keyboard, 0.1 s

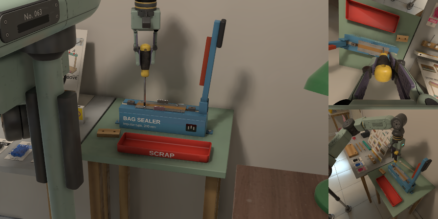R -47 402 1259, 0 100 1, -100 0 -6, 30. Base. Camera 642, 1 41 91, 100 -3 0

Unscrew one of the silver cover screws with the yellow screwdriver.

> d1 q12 x30
